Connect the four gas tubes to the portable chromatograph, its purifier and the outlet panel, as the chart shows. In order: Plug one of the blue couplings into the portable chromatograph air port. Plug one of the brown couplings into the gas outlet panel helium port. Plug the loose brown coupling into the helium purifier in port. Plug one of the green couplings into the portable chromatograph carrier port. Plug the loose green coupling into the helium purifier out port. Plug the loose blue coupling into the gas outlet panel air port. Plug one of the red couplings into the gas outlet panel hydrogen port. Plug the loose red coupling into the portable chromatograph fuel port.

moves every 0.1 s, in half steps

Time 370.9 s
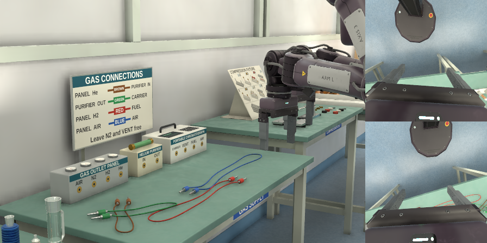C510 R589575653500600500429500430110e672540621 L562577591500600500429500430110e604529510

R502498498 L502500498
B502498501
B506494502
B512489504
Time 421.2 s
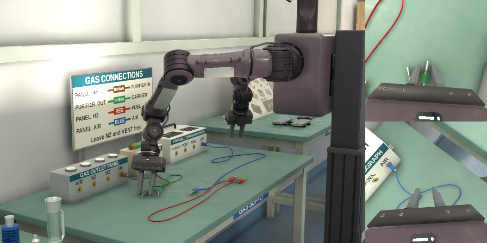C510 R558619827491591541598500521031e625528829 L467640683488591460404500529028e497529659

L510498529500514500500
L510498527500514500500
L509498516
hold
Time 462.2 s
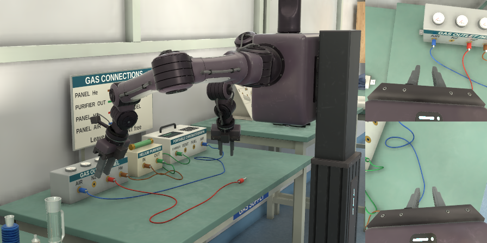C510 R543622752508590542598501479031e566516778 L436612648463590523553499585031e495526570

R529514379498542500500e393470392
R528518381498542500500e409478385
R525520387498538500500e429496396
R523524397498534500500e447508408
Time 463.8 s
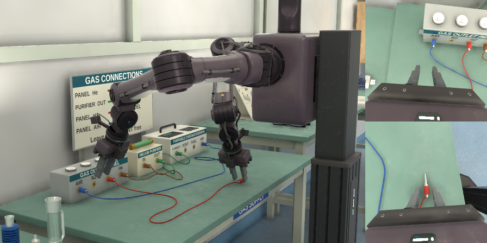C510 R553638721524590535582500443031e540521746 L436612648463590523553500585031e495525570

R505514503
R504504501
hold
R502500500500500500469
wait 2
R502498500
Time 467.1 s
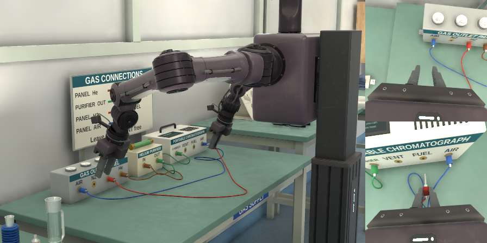C510 R530630818464591523554500584014e617523791 L436612649463590523553500585031e495526570

R461516530500492500500e460524505
R477510509
hold
hold
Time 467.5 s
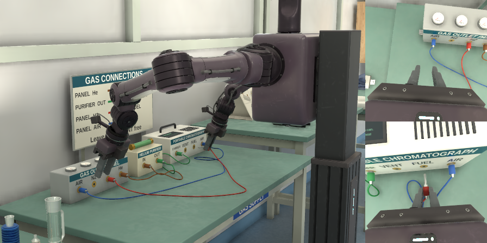C510 R526632820464591522553500585014e612526792 L436612649463590523553500585031e495525570

R502498498
hold
hold
R493498503
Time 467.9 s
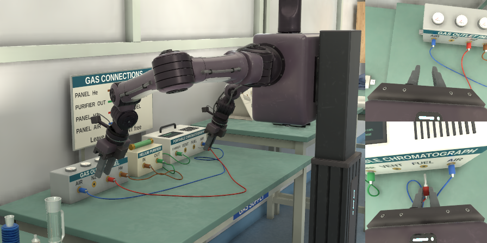C510 R526632821464591522553500585014e612526792 L436612649463590523553500585031e495526570

R484498509
R479498512e476512499
R479498510e478516499
R481498510
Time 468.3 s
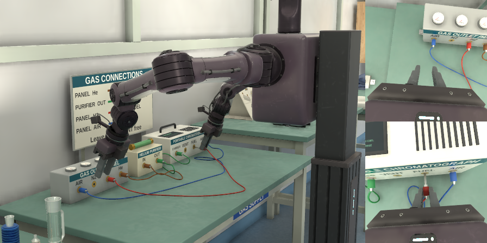C510 R521632823465591522553500585014e608528792 L436612649463590523553500585031e495526570

R481496512502500502500
R476496515
R474498517
R476496515
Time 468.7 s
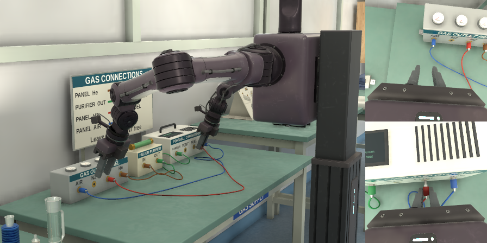C510 R518632825464591522553500585014e604529791 L436612649463590523553500585031e495526570

R479496514502500502500
R474496517
R467496521
R474496517
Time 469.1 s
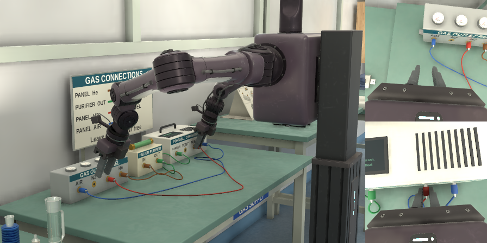C510 R515632827465591521552500585015e600529791 L436612648463590523553500585031e495526570

hold
hold
R492496507
R500496502501502504517
R500496500502502502500
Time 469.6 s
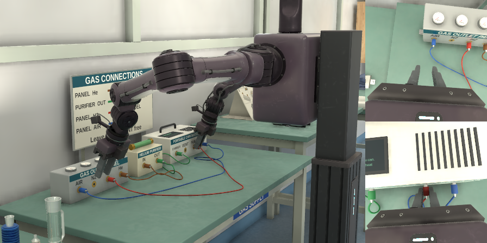C510 R515632827465591521552500585014e601529791 L436613649463590523553500585031e495526570

R500498500
R500498500502500502500
hold
hold
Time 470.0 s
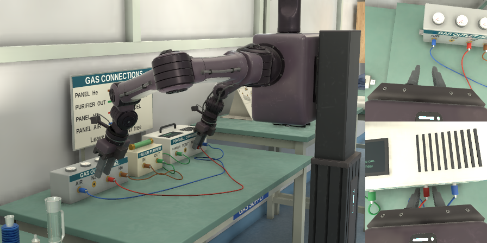C510 R514632827464591522553500585031e601529791 L436612649463590523553500585031e495526570

R505496497
R512488492
R523476487
R538464478
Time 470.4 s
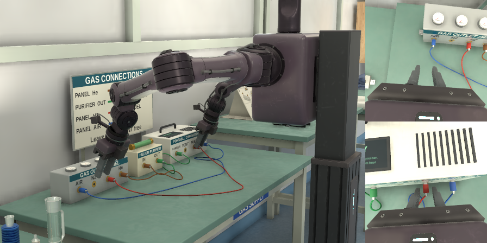C510 R517629826464591522553500585031e605528792 L436612649463590523553500585031e495526570

R550456470500500500540
R561446464500500500540
R566438461500500500540
R566438459500500500540
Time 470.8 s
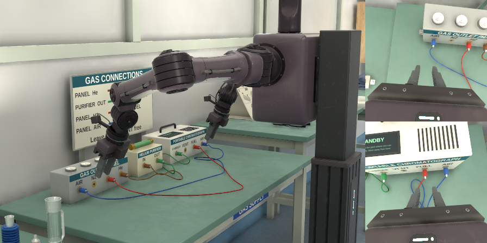C510 R530618818464590523553500585031e623525790 L436612649463590523553500585031e495526570

R562444461498500500540
R550458470498500498540
R533472483500500498540
R516486491500500500540
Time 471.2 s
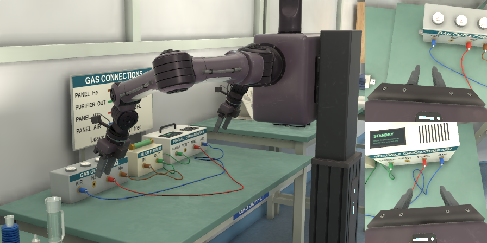C510 R539609812464590523553500585071e636525786 L436612648463590523553500585031e495526570

hold
hold
hold
hold
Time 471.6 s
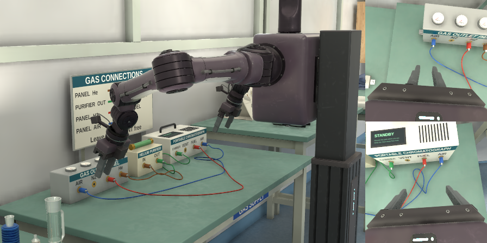C510 R541608811464590523553500585110e637525786 L436612649463590523553500585031e495526570

hold
hold
hold
R500498498
